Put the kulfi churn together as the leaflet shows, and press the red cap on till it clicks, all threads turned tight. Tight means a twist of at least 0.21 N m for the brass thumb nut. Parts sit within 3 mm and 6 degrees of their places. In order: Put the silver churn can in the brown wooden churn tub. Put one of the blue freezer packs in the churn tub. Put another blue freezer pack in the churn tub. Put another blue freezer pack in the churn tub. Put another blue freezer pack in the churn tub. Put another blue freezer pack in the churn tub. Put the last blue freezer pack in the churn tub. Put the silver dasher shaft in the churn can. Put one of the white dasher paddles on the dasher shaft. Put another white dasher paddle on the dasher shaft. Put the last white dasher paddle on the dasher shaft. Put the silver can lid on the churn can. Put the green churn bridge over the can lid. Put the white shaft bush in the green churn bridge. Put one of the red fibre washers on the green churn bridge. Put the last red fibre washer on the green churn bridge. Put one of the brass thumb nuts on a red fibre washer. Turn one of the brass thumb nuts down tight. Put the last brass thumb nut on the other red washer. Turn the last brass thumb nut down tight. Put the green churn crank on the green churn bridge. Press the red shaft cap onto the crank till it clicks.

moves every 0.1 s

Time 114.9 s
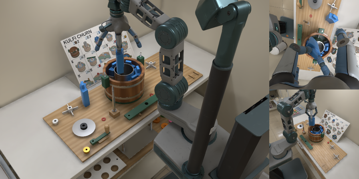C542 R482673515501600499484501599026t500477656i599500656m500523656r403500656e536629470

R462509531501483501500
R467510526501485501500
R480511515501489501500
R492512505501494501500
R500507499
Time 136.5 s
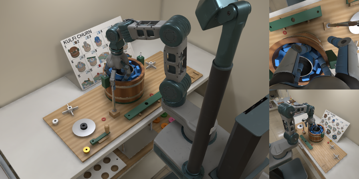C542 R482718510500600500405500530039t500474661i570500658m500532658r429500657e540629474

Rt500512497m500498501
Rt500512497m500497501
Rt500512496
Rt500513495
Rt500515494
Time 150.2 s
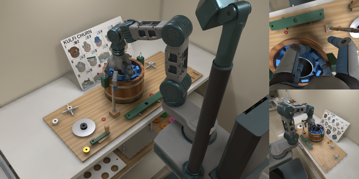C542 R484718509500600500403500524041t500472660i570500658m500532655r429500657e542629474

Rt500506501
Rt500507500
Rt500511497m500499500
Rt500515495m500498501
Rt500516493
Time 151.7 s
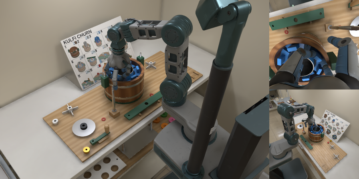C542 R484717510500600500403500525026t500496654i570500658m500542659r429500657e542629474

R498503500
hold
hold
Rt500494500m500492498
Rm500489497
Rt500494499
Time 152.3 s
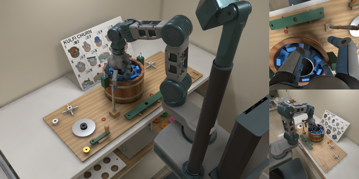C542 R483718510500600500403500525028t500491655i570500658m500539658r429500657e542629474

Rt500494499m500489497
Rt500494499
Rt500494498m500493498
Rt500494498m500498499
hold
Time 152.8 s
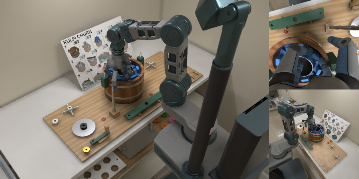C542 R483718510500600500403500525030t500481653i570500658m500530656r429500657e541629474

Rt500485505m500507502
Rt500482506
Rt500482506
Rt500488502
Rt500496499m500502500
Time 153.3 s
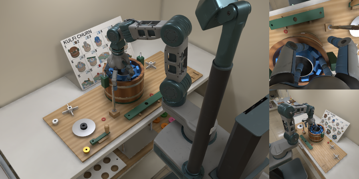C542 R483718510500600500403500525056t500461659i570500658m500536657r429500657e541629474

R501500498t500499498m500502500
R501500497t500502497m500502500
R501500496t500503498
R500500497t500503500
Rt500502502m500500501
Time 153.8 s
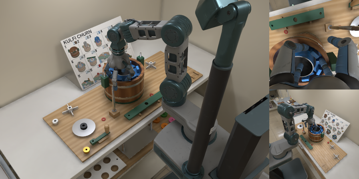C542 R483718510500600500403500525055t500464655i570500658m500538657r429500657e542629474

Rt500503503m500499500
R499500498t500501503m500498500
Rt500506502
Rt500506502m500495500
Rt500506502m500496501
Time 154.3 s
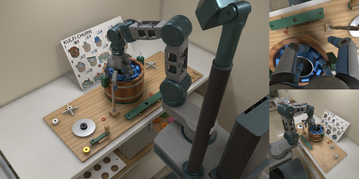C542 R483718510500600500403500525046t500470660i570500658m500535657r429500657e541629474

Rt500506501
Rt500508500m500498501
Rt500511498
Rt500512497m500498500
Rt500512497m500498501
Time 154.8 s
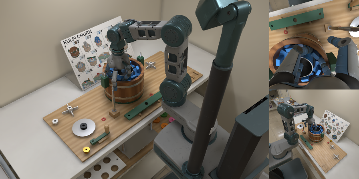C542 R483718509500600500403500525030t500482660i570500658m500531658r429500657e541629474

Rt500512496m500497500
Rt500512495m500497500
Rt500514494
Rt500515492
Rt500516491
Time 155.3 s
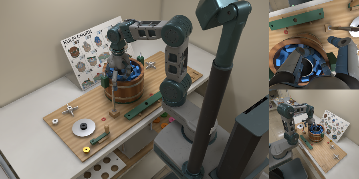C542 R483718509500600500403500525027t500488658i570500658m500535660r429500657e542629474

Rt500517490
R499500499t500517490
R499498499
R499497499
R498497500
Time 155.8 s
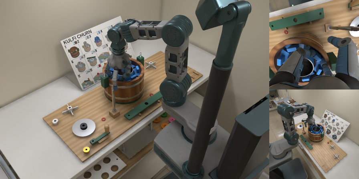C542 R484717510500600500403500525026t500494656i570500658m500539661r429500657e542629474

R498498500500498500500
R498499501500497500500
R498499501
R498501500
R498503499
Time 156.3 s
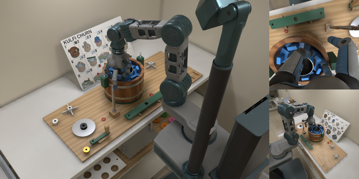C542 R483717510500600500403500523026t500495655i570500658m500540661r429500657e541629474

hold
hold
Rt500492501m500503499
Rt500494500m500504499
Rt500494500m500504499
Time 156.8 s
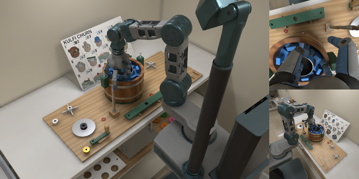C542 R483718510500600500403500524031t500489655i570500658m500539660r429500657e541629474

Rt500494499m500504499
Rt500494499m500504499
Rt500494499m500504499
Rt500494498m500503498
Rt500494498m500502498
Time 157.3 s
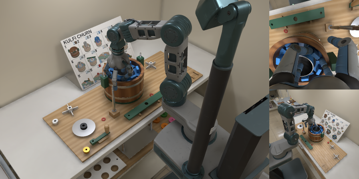C542 R483718510500600500403500523040t500480654i570500658m500539657r429500657e541629474

Rt500493499m500499499
Rt500489502m500498500
R499500500500499500500t500483505m500496501
Rt500482505m500496501
Rt500491503m500496501
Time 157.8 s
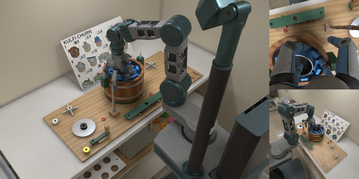C542 R483718510500600500403500523056t500459658i570500658m500535657r429500657e541629474

R500501499500502500500t500499500m500497501
R500501498500508500500t500504499m500500501
R500501498500509500500t500507499m500502500
Rt500507500m500503500
Rt500504500
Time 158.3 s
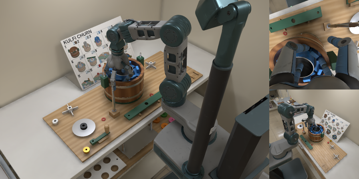C542 R483718510500600500405500531049t500466657i570500658m500535658r429500657e541629474

R499500499500501500500t500499501
Rt500494501
Rt500489502
Rt500492501m500495501
Rt500502500m500496501
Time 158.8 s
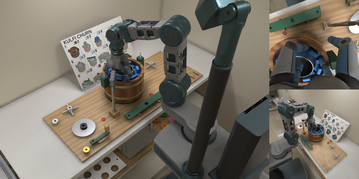C542 R482718510500600500405500532052t500463658i570500658m500534658r429500657e540629474

R502501498t500506502m500496501
Rm500496501
Rm500496501
Rt500502501m500496501
R500500500t500503501m500496501
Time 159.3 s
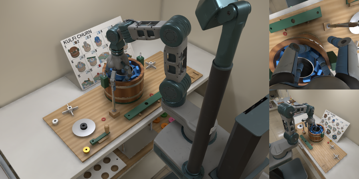C542 R482718510500600500405500532040t500470660i570500658m500529660r429500657e540629474

Rt500503501m500496501
Rt500503501m500495500
Rt500503500m500494499
Rt500503500m500493498
R500500500m500493498
Rm500493498
Rt500503501
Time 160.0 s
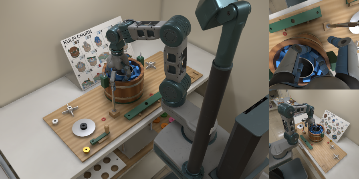C542 R482718510500600500405500532029t500474661i570500658m500522660r429500657e540629474

R500499500t500504501m500494499
R500496500t500505500
R500496501
R500497501t500505500
R499498502
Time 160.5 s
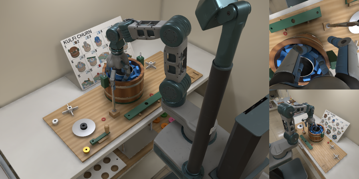C542 R482717510500600500405500532028t500475663i570500658m500522661r429500657e541629474

R499499503
R499500502
R500502501
R500502500
R500503500
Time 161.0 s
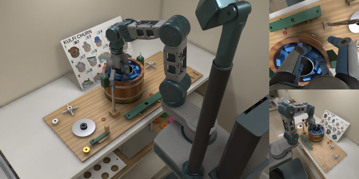C542 R482718511500600500405500532028t500476664i570500658m500523661r429500657e540629474

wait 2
R501502500
Rt500505500
hold
Rt500495499m500505499
Rt500494499
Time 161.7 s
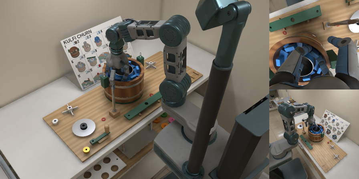C542 R482718511500600500405500532028t500476665i570500658m500523661r429500657e540629475

Rt500494499
Rt500494499m500505500
Rt500494499m500507501
Rt500493498m500509501
Rt500494498m500505499
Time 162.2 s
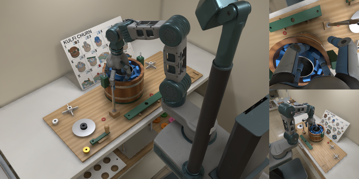C542 R482718511500600500405500532048t500466662i570500658m500533661r429500657e540629475

Rt500494498m500504499
Rt500497498m500504499
Rt500500497m500503499
Rt500501497m500502499
Rt500502498
Rm500499498
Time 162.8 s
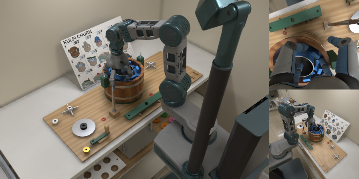C542 R482718511500600500405500532057t500462658i570500658m500538659r429500657e540629475

hold
hold
R500500499
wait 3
Rt500508501m500495501
Rt500506502
Rt500507501m500495500
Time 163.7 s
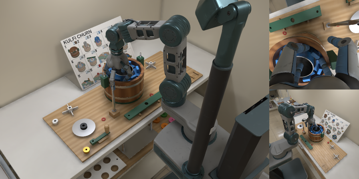C542 R482718510500600500405500532047t500468659i570500658m500534658r429500657e540629474

Rt500510499m500493499
Rt500511498m500494499
hold
Rm500497500
Rm500497500
Rt500502500m500495499
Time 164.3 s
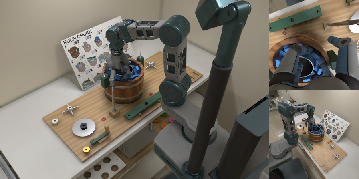C542 R482718510500600500405500532030t500479657i570500658m500528658r429500657e540629474

Rt500503500m500494499
Rt500504500m500493498
Rt500504499m500493497
Rt500505498
R500499500
R500497500
R500496500
R501496500
R502498501
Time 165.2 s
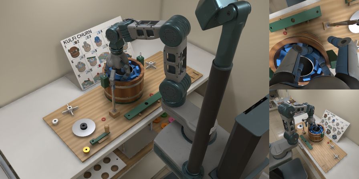C542 R482717510500600500405500532028t500480658i570500658m500527658r429500657e540629474

R503499501
hold
R501499500
R501498500
hold
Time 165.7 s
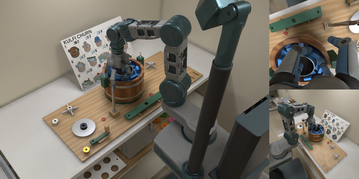C542 R483717511500600500405500532028t500480658i570500658m500527658r429500657e541629474

hold
R500501500
R500503499
R500503499
R500502500
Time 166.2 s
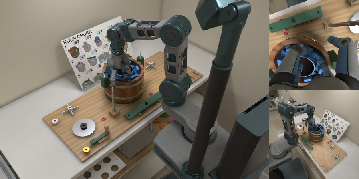C542 R483718510500600500405500532028t500480658i570500658m500527658r429500657e541629474

R500501500
hold
hold
Rt500494498m500504499
hold
Rt500494498m500504499
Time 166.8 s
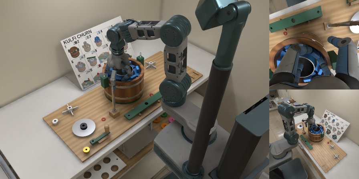C542 R483718510500600500405500532031t500478657i570500658m500529657r429500657e540629474

R501501500t500491500m500505499
Rt500493501m500507500
Rt500496502m500507501
hold
hold
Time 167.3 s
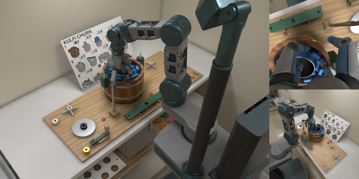C542 R483719510500600500405500532049t500469657i570500658m500537657r429500657e541629474

hold
hold
R500494500t500505500i489500500m500487500r513500501
R500487499r513500501
R499478495500504500500i489500500r512500500
R497472489500508500500i489500499r511500499
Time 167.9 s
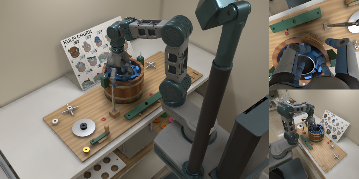C542 R483713510500600500406500534035t500474658i560500658m500527658r441500658e542629473

R495472475500513500500i489500500m500501500r511500500
R492475463500517500500i488500500m500502500r512500500
R491478456500519500500i488500500r512500500
R491479456499519499500i488500500r512500500
R493482460499518499500i487500500r513500500
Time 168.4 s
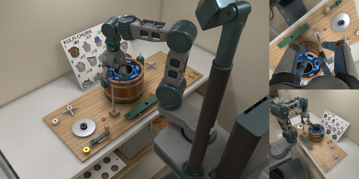C542 R479700491500600500420500560035t500474658i544500658m500528658r457500658e545629463

R493487466499516500500i487500500r513500500
R496498480500511500500i487500500r513500500
R499507493500505500500t500502499i497500499m500496499r502500499
R500508500499502500500t500508497i491500496m500486495r509500496
Rt500502499i496500499m500496499r504500499
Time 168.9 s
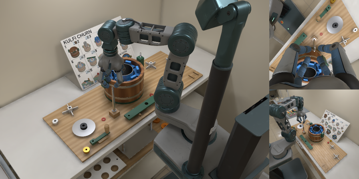C542 R477699482500600500432500573029t500476657i530500657m500524657r470500657e545629459

Rt500506498i487500496m500490496r514500496
Rt500510495i480500492m500486492r520500492
Rt500498501i502500501m500503501r498500501
R500503500t500492503i506500504m500510504r493500504
R500509500t500490504
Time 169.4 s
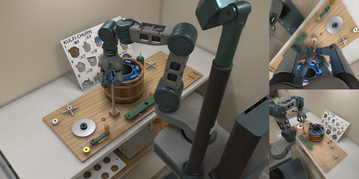C542 R477700482500600500432500573020t500479656i521500655m500518654r480500655e545629459

R500520500
R500533500
R499541500
R499542500
R500536500
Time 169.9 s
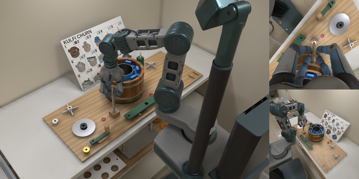C542 R477715482500600500432501573031t500475657i525500657m500525657r475500657e541629460

R501525500
R500514500
hold
hold
hold
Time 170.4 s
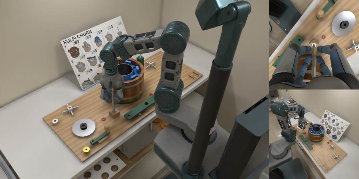C542 R477724482500600500432500573031t500475657i525500658m500525657r475500657e539629461

hold
Rt500505500i495500500m500496500r505500500
hold
Rt500505500i495500500m500495500r505500500
Rt500505500i495500500m500495500r505500500
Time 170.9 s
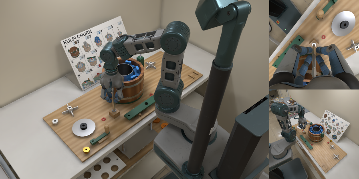C542 R477724482500600500432500573022t500480657i521500658m500521657r479500657e539629461

Rt500505500i495500500m500495500r505500500
Rt500505500i495500500m500495500r505500500
Rt500505500i495500500m500495500r505500500
Rt500505500i495500500m500495500r505500500
Rt500505500i495500500m500495500r505500500
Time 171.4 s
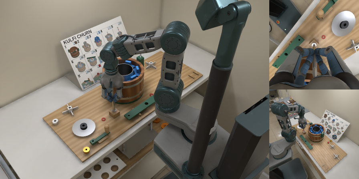C542 R477724482500600500432500573009t500487658i514500658m500515657r486500658e539629461

Rt500505500i494500500m500495500r505500500
Rt500506496i491500495m500491495r509500495
Rt500517489i474500482m500474483r526500482
Rt500527479i461500466m500461467r540500466
Rt500529478i458500462m500458463r542500462
Rt500528479i459500464m500459464r541500464
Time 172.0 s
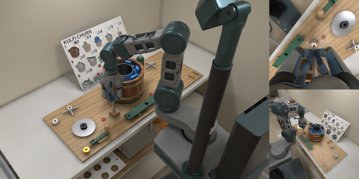C542 R477724482500600500432500573003t500490656i511500657m500512657r489500657e539629461

Rt500527480
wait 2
R501493500
R501485500
R500472500
R500460500
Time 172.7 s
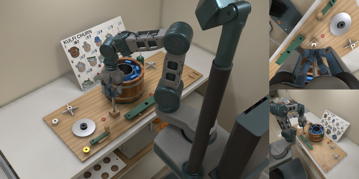C542 R477716482500600500432500573002t500490656i511500657m500512657r489500657e542629460

R500452501
R501449503e508501502
R503450513
R505454524
R508461534
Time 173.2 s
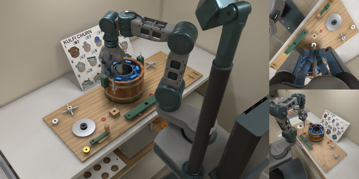C542 R478690488499600500432500573002t500490656i511500657m500512657r489500657e546629461

R509468541500501499500
R511475547
R511480549
R512486551
R512492552
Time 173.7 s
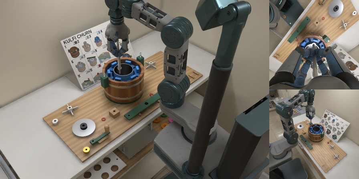C542 R484679514500600499433500574002t500490656i511500657m500512657r489500657e542629471

R512498549
R510502542
R506507526501501500500
R502511510
R500508500
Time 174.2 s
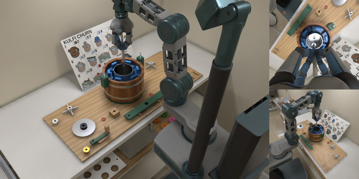C542 R488682528501600500433501574002t500490656i511500657m500512657r489500657e539630480

hold
hold
R499506501
R498514501
R498528501
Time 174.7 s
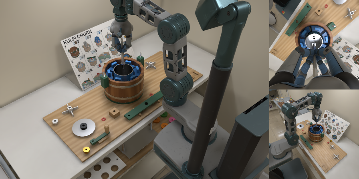C542 R487687529500600500433500574002t500490656i511500657m500512657r489500657e539630480

R499539500
R500546499
R501548500
R501543500
R500535500
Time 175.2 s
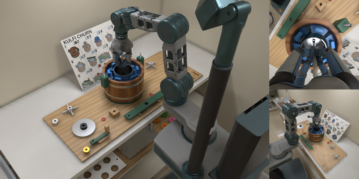C542 R487710528501600500433501574002t500490656i511500657m500512657r489500657e539630480

R500527499t500526481i459500463m500459463r541500463
R500521500
R501515500
R501512500
R500507500
